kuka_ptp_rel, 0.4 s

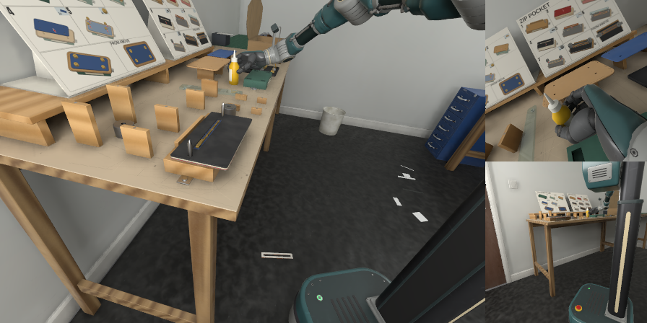R joints 28 89 -91 41 54 57 132, 368 -740 857, 73 51 -45, 58 -81 1, 35, tips 16 21 125, 21 70 126, 4 71 125, -12 67 121, -28 67 109. Torso joints 631. Base. Camera 533 197 1075, -20 -80 -57, -98 19 8

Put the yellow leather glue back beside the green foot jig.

PTP_REL {A1 -0.18, A2 0.01, A3 -0.10, A4 -0.43, A5 0.05, A6 0.40, A7 0.29}
GRIP(39.7)
SET_thumb({thumb_x -0.3, thumb_y -10.7, thumb_z 1.3})
SET_index({index_x 0.1, index_y 7.1, index_z 0.8})
SET_middle({middle_x -0.1, middle_y 5.5, middle_z 0.7})
SET_ring({ring_x -0.2, ring_y 5.0, ring_z 0.8})
SET_little({little_x -0.1, little_y 2.7, little_z 0.0})
